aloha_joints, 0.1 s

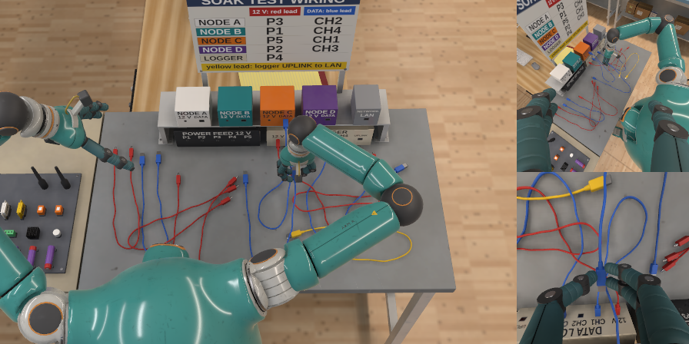R joints 54 96 -40 118 96 -81 -43, 392 -374 958, 6 5 -100, 15 99 5, 9, tips 0 -16 145, 12 10 146, -12 10 146. L joints 130 59 -37 96 -54 96 -71, 294 29 1415, 19 -60 -78, -95 -30 0, 126, tips 0 75 145, 12 -74 147, -12 -74 147. Torso joints 468. Base. Camera -428 -143 2433, 50 -8 -86, -19 -98 -2
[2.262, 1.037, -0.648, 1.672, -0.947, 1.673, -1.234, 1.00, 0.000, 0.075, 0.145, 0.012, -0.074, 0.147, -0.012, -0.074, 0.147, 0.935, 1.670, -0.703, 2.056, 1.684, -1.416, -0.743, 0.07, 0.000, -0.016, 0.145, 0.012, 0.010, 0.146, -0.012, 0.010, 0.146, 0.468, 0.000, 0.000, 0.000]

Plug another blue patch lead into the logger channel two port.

[2.261, 1.036, -0.649, 1.671, -0.948, 1.674, -1.235, 1.00, 0.000, 0.075, 0.145, 0.012, -0.074, 0.147, -0.012, -0.074, 0.147, 0.882, 1.710, -0.703, 1.935, 1.713, -1.369, -0.879, 0.00, 0.000, 0.009, 0.132, 0.012, -0.009, 0.137, -0.012, -0.009, 0.137, 0.468, 0.000, 0.000, 0.000]
